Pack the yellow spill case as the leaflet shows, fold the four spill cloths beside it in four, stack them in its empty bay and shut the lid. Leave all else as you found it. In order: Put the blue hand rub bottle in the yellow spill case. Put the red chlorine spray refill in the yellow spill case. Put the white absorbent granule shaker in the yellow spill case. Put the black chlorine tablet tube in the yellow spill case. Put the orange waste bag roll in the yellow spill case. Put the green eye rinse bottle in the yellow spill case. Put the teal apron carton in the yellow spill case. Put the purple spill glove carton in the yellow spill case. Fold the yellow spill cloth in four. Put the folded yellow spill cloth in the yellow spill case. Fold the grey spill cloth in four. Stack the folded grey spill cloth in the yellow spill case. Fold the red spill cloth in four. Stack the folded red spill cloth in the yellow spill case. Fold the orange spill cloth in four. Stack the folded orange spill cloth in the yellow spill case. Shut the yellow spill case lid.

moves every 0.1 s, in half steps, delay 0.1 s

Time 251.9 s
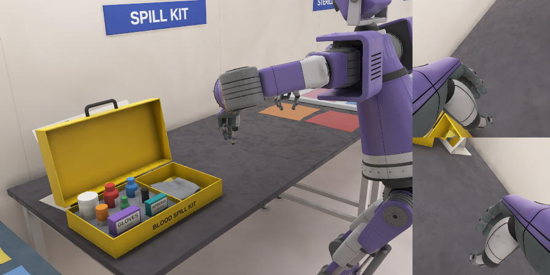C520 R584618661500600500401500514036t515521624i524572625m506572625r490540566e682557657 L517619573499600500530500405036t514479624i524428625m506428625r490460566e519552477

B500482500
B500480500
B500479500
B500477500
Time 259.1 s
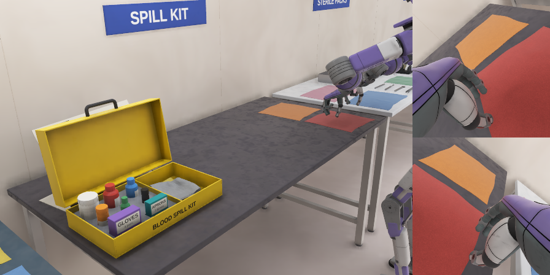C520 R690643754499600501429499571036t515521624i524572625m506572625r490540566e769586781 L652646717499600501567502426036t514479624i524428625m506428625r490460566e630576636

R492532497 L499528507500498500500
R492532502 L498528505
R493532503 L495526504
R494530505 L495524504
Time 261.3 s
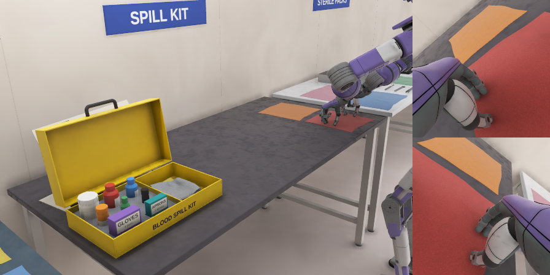C520 R687657754499600501432499573033t515523624i524570625m506570625r490540566e766593777 L651657720499600501568501426034t514478624i524429625m506429625r490460566e633582639

Rt502519495i499491498m499492497r500500497 Lt502480494i499509498m499509497r500500497
Rt501513496i499493498m499493498r500500497 L497502499t501487496i499508498m499507498r500500497
Rt500502500i500497500m500497500 L499502498t500497500i500504500m500503500r500500497
R500504500t499495503i501500501m500500502r500500497 L499504498t500504503i500500501m500500502r500500497
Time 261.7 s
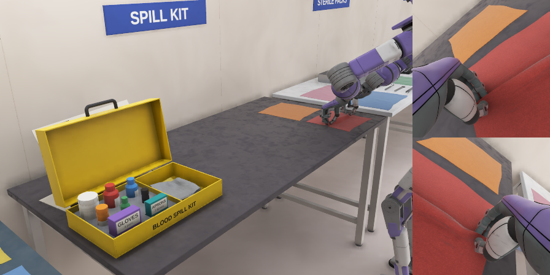C520 R687658754499600501432499573000t517545618i522560623m506560621r490540562e767593777 L651658720499600501568502426003t516456619i523438623m506439622r490459562e633583639

Rt499493503i501501501 L500506500t499507503m500498502r500500497
R499506498t499493503i501502502m500501502r500501497 Lt499506503
Rt499495502 Lt499515503i502491502m501491502r500501506
R498500501500500500500t499495502m501502501r500501500 L498500501500500500500t499516503i502489503m501490503r500500507
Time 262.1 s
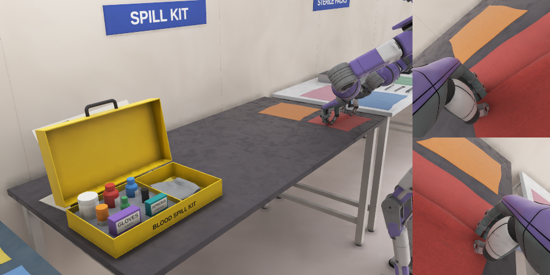C520 R687658754499600501432498573005t516539621i523559623m506560623r490541558e767593777 L650658720499600502568502427006t516461622i522440623m506439623r490459558e633583639

Rt500497502m500501501r500500502 Lt499518503i502489503m501490503r500500506
Rt500498501 Lt499513502i501493502
Rr500500502 Lt500510501i500496500m500496501
Rt500499500i500499500m500499500 Li500498500
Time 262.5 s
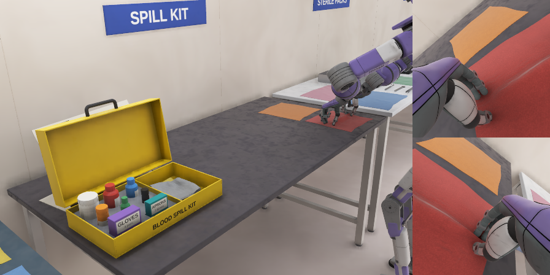C520 R687658754498600501432498573009t515536623i523560625m506561624r490541559e766593777 L650657720499600502568502427031t515475624i524429626m507430626r490460566e633583639

R500504500 Li500499499m500498500
Rt500498501i500500501r500500501 Lt500505501i500503499m500499500
Rt500498501m500501501r500499502 Lt500504501i499504499
Rt500497501i500501500 Lm500501500
R502506499t500498501r500500502 L501508497t500503501m500502500
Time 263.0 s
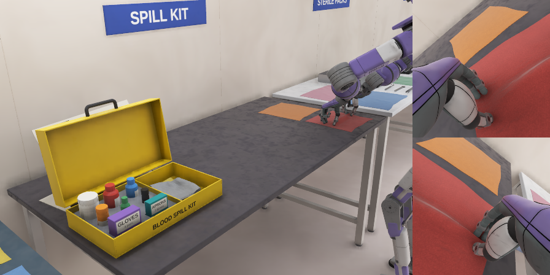C520 R687657754498600501432498573009t515536623i523559625m506560625r490541561e766593777 L650657720499600502568502427034t515478625i524430625m507429626r490460566e633583639

Rr500500502 Lt500502500i500501500
L501506497m500502499
Lt501501500
Rr500500501 Lt501501501
hold
Rt500496501i500501501 L500506500t501500501
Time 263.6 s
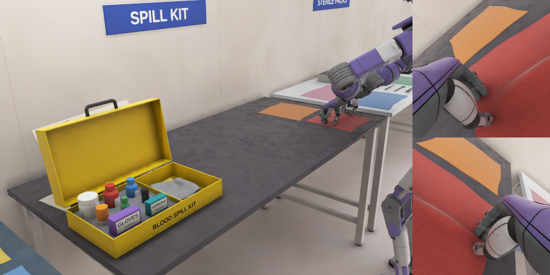C520 R687657754498600501432498573009t515537623i523560625m506560625r490541564e767593777 L650657720499600502568502427030t515476625i523432625m507432625r490460566e633583639

Rt500494501i500503501m500503501r500500501
Rt500492501i500505500m500505500r500500502
Rt500492501 Lt501500500
Rt500492501i501505500m501505500 Lt501499500
Rt500491501 L499506498
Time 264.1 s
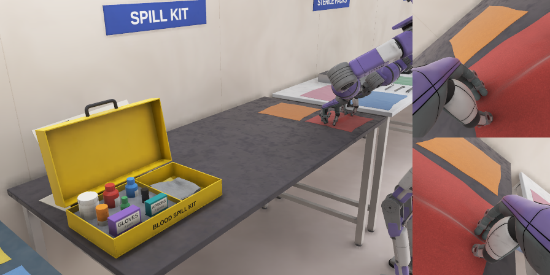C520 R687657754498600501432498573017t515533623i523565625m506565625r490541566e767593777 L650657720499600501568502427030t514476625i523432625m507432625r490460566e633583639

Rt500491501
L500504500
Rt500493502m500501501 Lt501499499
Rt500501500i499499500m499499500r500500499 L498506501
Rt501508499i499496499m499496499r500500497 Lt501498499
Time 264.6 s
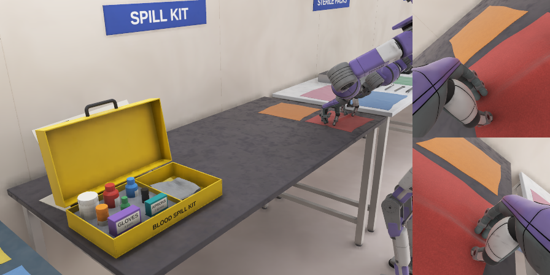C520 R687657754498600501432498573024t515528624i524567625m507567625r490541566e767593777 L651657720499600501568502427029t515475625i523432625m507432625r490460566e633583639

Rt501513497i499493499m500494498 Lt501498500
Rt501511497r500500497
Rt500504499r500500497
Rt500498501i500500501r500500497 L500506500
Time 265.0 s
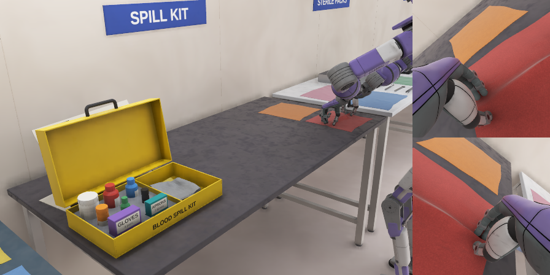C520 R687658754498600501432498573007t516539621i523561624m506562624r490541563e767593777 L650657720499600501568502427028t515475624i523432625m507432625r490460566e633583639

R500506500t499495502i500502501m500501501r500500497
Rr500501498
Rt500497501
Rt500496502i501502501r500500501 Lt501500501
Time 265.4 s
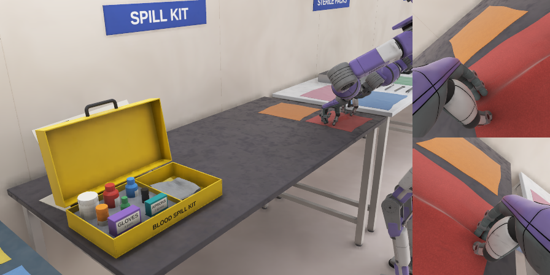C520 R687658754498600501432498573009t516537622i523560624m506562624r490542559e767593777 L651657720499600502568502427028t515474624i523432625m507432625r490460566e633583639

Rm500501501r500499503
hold
Rr500500503
Rm500500501
Rr500500502 Lt501498500
Lt500496500i500504500m500504500
R502506499t499494501i500502500m500501500r500500502 L500504500
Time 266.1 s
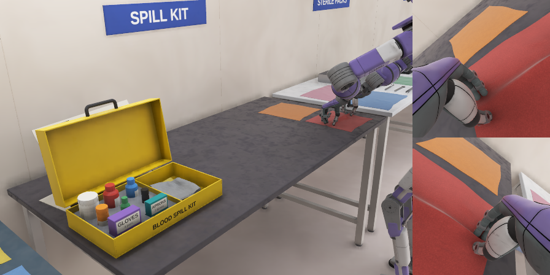C520 R687658754498600501432498573009t516537623i523561625m506561625r490541564e767593777 L651657720499600501568502427027t515474625i523432625m507432625r490460566e633583639

Rt499493501i500503500m500502500 Lt500498499i500499500m500499500
Rm500502500r500500502 Lt501491498i500502499m500502499r500500499
Rt500493502m500502501 L498506501t500499500i500502500m500502500r500500501
Rt500492502i501502501m500502501 Lt501495499i500503500r500499500
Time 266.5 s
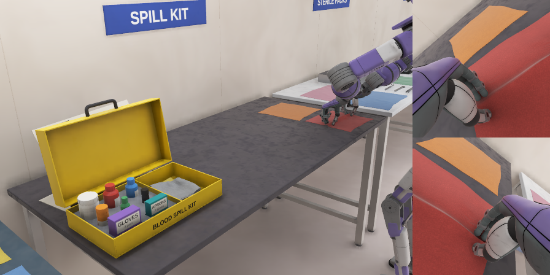C520 R687658754498600501432498573013t515535623i523563625m506563625r490541566e767593777 L651657720499600501568502427021t515469624i524434625m507434625r490460566e633583639

Rt500492502m500502501 Lt501489497i499506499m499505499r500500498
Rt500492501 L499506498t502484495i499508498m499507497r500500497
Rt500492501 Lt501491497i499505498m500505498r500500497
Ri499500500 L500506500t500499500i500501500m500501500r500500497
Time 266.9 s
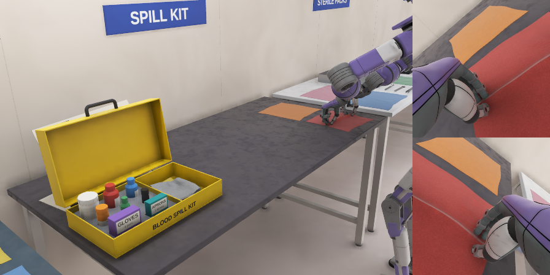C520 R687657754498600501432498573017t515532624i524564626m506564625r490541566e767593777 L650658720499600502568502427004t516459621i523441624m506440623r490460564e633583639

Rt500494501 Lt499504502i500499501m500498502r500500497
R502506499 Lt499505502i501498501r500500497
L500506500r500499498
Rt500494501i500499500 Lt500504501i501498501
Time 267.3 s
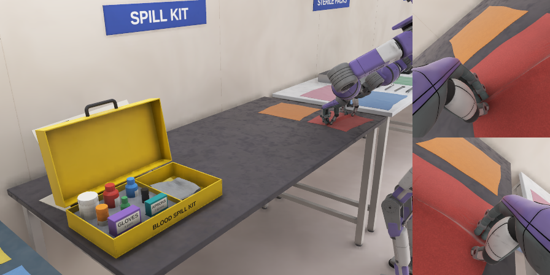C520 R687657754498600501432498573020t515529624i523564626m506564625r490541566e767593777 L650658720498600502568503427003t516459622i523442624m506441624r490460560e633583639

Rt500499501m500499500 Lt500505501r500499501
Rt501510498i500494498m500494498r500500498 Lt500506502i500497501m501498501r500500503
Rt502520494i499490497m499490496r500500497 Lt500507502m501497501r500501506
Rt502524491i499488496m499489495r500500497 Lt500506502i500496501r500501506
R498504501t502520492i499490497m499491496r500500497 Lt500504501m500498501
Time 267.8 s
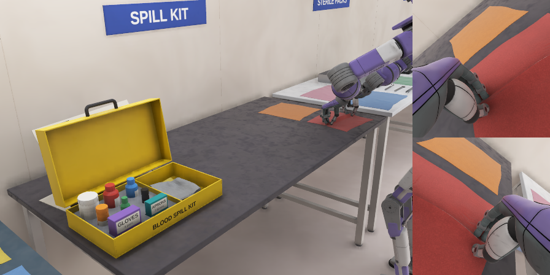C520 R687658754499600501432498573005t516538622i523558624m506558623r490541565e767593777 L650658720498600502568503427006t515462622i523441624m506440624r490459563e633583639

Rm500493497r500500497 L501506497t501496499i500501500m500502500r500500499
R500504500t501514494r500500497 Lt501488496i499506498m499506498r500500497
R500506500t501512495m500493498r500500497 Lt502483493i499509497m499509496
Rt501508497i499494499m500495499r500501497 L499506498t501487495m499506497r500500497
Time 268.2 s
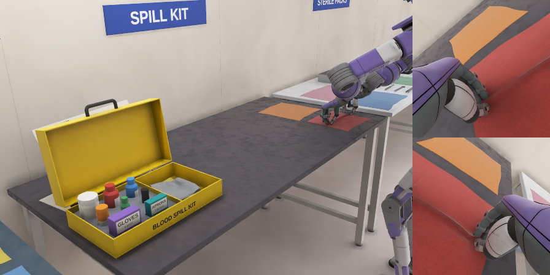C520 R687658754498600501432498573000t516543621i523555624m506556623r490541561e767593777 L650658720498600502568502427001t516458622i523442624m506442623r490460564e633583639

R500506500t500505499i499496500m500497500r500501497 Lt501491497i499505499m500504499r500500497
Rt500502500i499498500m500498500 L499506498t501492497r500500497
Rt500501500i500499500m500499500r500501498 L500508500t501493497r500500497
Rt500501500 L499508498t501488495i499507498m500506498
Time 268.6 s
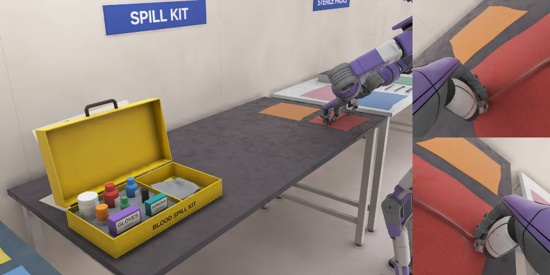C520 R687658754498600501432498573000t516541622i523554624m506555624r490542557e767593777 L650658720498600502568503427000t516457621i523442624m506444623r490460561e633583639

Rt500501500m500499500r500501500 Lr500499497
Rt501508498i499496499m500496499r500500502 L499506498t502482492i499510497m500508496
Rt502518493i498491497m499491496 Lt502480491m499509496
R500506500t503523489i498488495m499489494r500500501 Lt502479490i498511496r499499499
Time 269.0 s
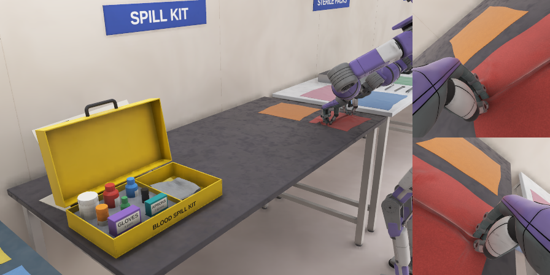C520 R687658754498600501432498573000t516541623i523554624m506554624r490543557e767593777 L650658720498600502568503427000t516457622i523443624m507445623r490459557e633583639

Rm499488494r500500499 Lm499509496
Rt503523489 Lt502479490m500509496r500499499
Ri497488495r500501498 Li498512496r500499499
Rt503523489
Rm499488494
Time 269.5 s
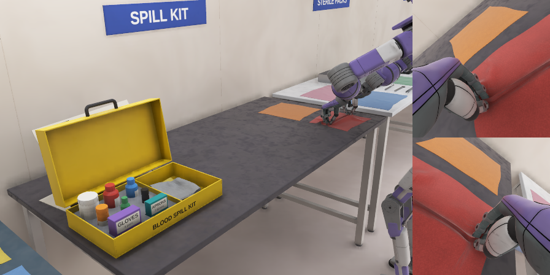C520 R687658754498600501432498573000t516542622i524554624m506554624r490543556e767593777 L650658721498600502568503427000t516456622i523443624m506446623r490457556e633583639

R502506499i497487495 Lt502478489m499510495
Rt503524489
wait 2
R500500500 L501500497
R500488500m500488493 L501490497i499513495
R500476500 L500478500
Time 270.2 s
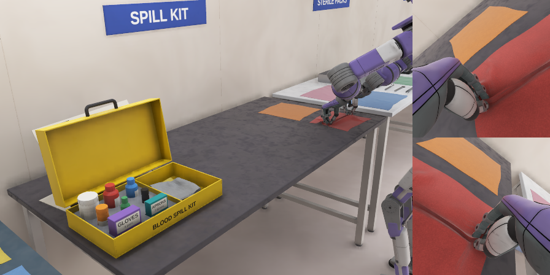C520 R687657754498600501432498573000t516542623i524554625m506553624r490544556e767593777 L651658720499600502568502427000t516456622i523443625m505447623r490457555e633583639

R498466501t503524488i496486494 L498468501
R496462502t502525488 L498464501
R495458504m497488494 L497462504t502478489
R493454508 L494456507
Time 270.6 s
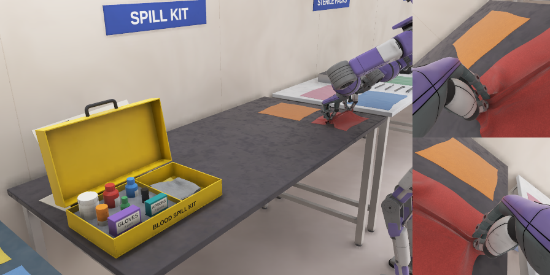C520 R686650754498600501432498573000t517542623i523554625m509553624r490544556e766591778 L650651720499600502568502427000t516456622i525445624m505447623r490457555e632581638

R487448510e487474515 L491448509e486470504
R484444512m497487494e484470517 L489446510e487466506
R481442516i497485494 L488444512
R480446518500498500500 L485448516500498500500
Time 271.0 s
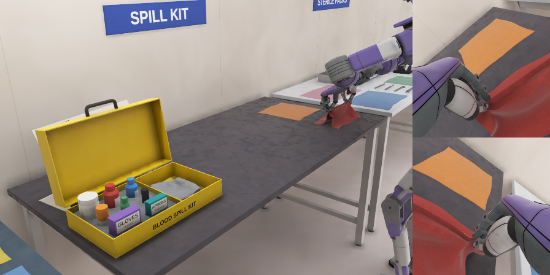C520 R684639757498600501432498573000t517542623i523554625m509552625r490544556e764586781 L648640722499600502568502427000t516456622i525445624m505447623r490457555e630575639

R475450523501496502500 L481448520501496502500
R471456527503494501500t502527487i496485493m496487493 L477452522501496502500
R467460529503494501500 L474456524501494502500
R467462529504494503500 L473460526502492504500
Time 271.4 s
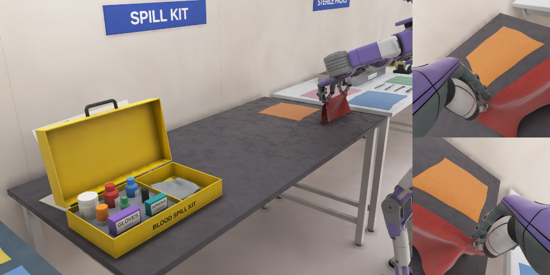C520 R678628762498600503430497571000t516541623i523554626m509552625r490544556e762582783 L644629727498600502570503428000t516456622i525445624m505447623r490457555e628570640

R469468528504494503500i498484493 L474466525502492504500e495480518
R475474523502494504500 L479472521504494503500e495480513
R483482515 L486480513
R491492509501498502500 L492490506
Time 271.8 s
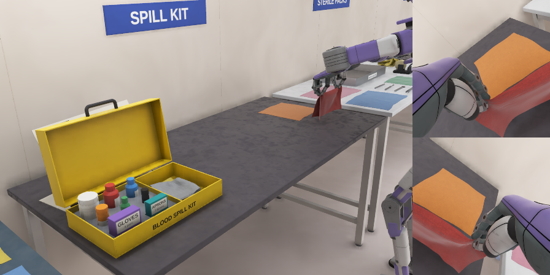C520 R672622767496600504427494568000t517541623i525552625m509552625r490544556e760577784 L639622731496600504573506432000t516456622i525445624m505447623r490457555e627566644

Ri495486494
hold
hold
hold
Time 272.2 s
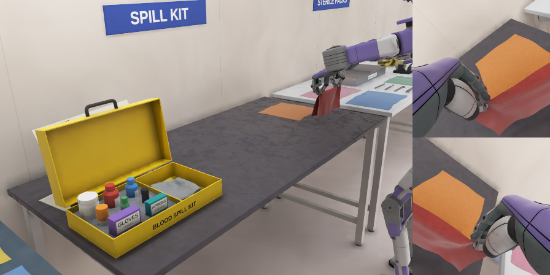C520 R671621768495600504427493567000t517541623i526551625m509552625r490544556e759577785 L638621732495600504573506432000t516456622i525445624m505447623r490457555e627565644

hold
hold
hold
hold
